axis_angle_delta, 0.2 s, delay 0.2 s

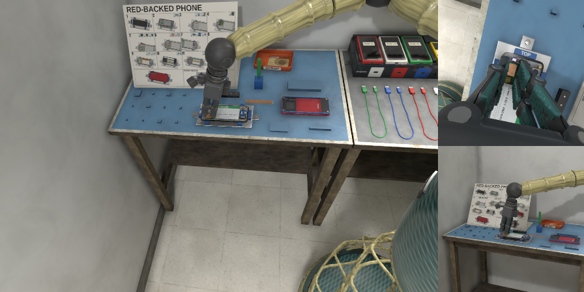R 813 6 877, 21 14 -97, 58 -81 1, 17. Base. Camera 271 425 1585, 46 -37 -81, -72 -69 -9

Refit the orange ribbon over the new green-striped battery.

position: -4.7 -7.8 0.5; rotation: -0.54 0.84 0.00 5.1; gripper: 1.8
base: 0.0 0.0 0.0
